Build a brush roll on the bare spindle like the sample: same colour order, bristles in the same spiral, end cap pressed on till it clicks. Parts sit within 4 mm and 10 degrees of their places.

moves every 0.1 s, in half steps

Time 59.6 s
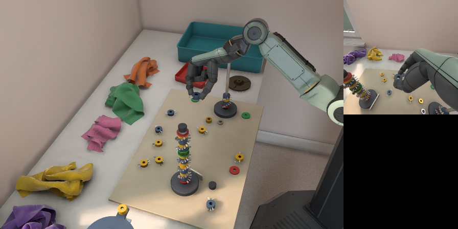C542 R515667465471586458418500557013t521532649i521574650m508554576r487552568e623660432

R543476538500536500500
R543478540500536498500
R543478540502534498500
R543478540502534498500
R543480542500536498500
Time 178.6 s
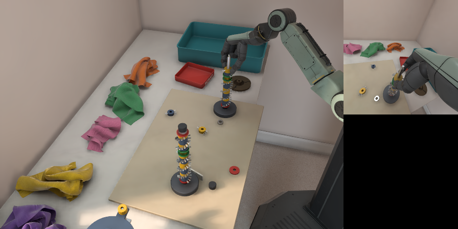C542 R548678514470594481447500585015t521531648i521578650m508554577r487552568e627660435

R511490508t500495500i499505500
R524482513t500491500i499510500m500498504r500498505
R540478515500494500500t499490500i499512500m500499504r500499506
R553480511502488498500t499494500m500498509r500499506
R558488487503482494500t499497500m500500507r500499506
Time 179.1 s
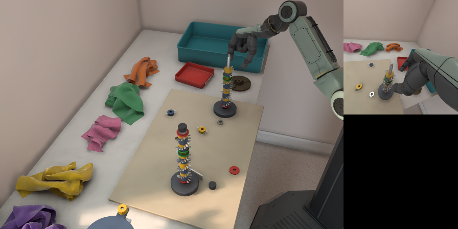C542 R558673517472594481442499581031t520521648i519590650m508552584r487550575e628660436

R556498459503476492500m500500507r500498505
R543510431507472493500i500501500m500501504
R528522411507468491500
R504532406505466493500r500500501
R479540411505464495500
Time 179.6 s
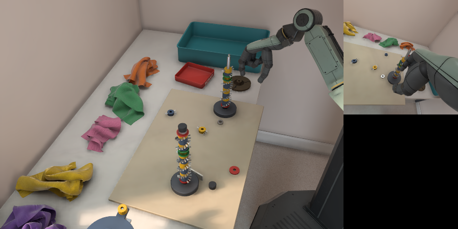C542 R567677498483597481423499564032t520521648i519592650m508553589r487548579e634660423

R458546420503464496500
R443546430500464498500
R431546439498464500500
R422546446498464502500
R418544449498464502500
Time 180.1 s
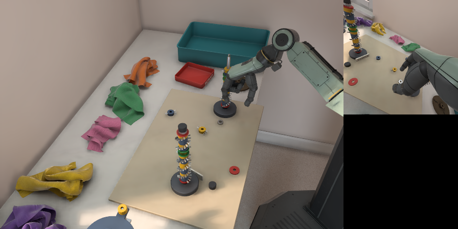C542 R552690479492597478406500533033t520520648i519592650m508553589r487549580e636660421

R413544452496466503500
R411544456494466503500
R411544458494466503500
R410544460494466501500
R410546460492466501500
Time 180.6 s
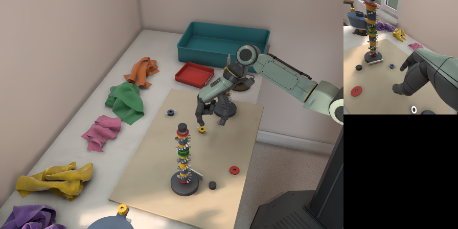C542 R526704465502596471400501497033t520520648i519592650m508553589r487549580e624660433

R414546461492468503500
R420548463494470503500
R431548469494474501500
R441550474494476499500
R454548480496480499500
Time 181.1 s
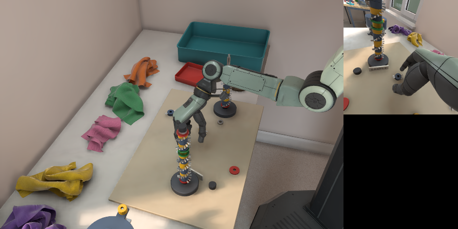C542 R508717455511594467405501470033t520520648i519592650m508553589r487549580e604654444

R467542488498486502500
R481528493498492502500
R492512497
hold
hold
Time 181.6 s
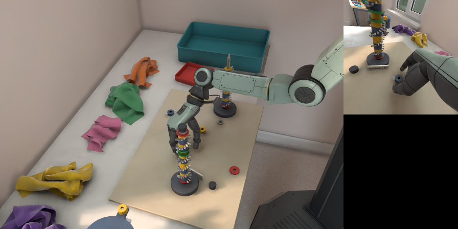C542 R505723454513593466407500464033t520520648i519592650m508553589r487549580e596651447

hold
hold
R496508499t500503500i500497500
R492514499t500505500i500495500
R492518499
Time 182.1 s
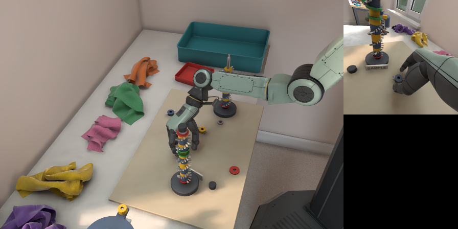C542 R503725454513593466406500465028t520524649i520588650m508553589r487549580e595651447

R494518499t500504500i500495500
R496516497t500504500i500496500
R498512498502500500500i500496500
R500508500t500504500i501495500
hold
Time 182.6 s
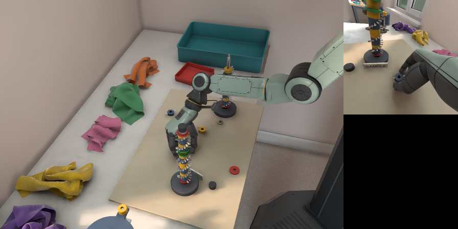C542 R503728454513593467406500465021t520528649i520582650m508553589r487549580e593650448

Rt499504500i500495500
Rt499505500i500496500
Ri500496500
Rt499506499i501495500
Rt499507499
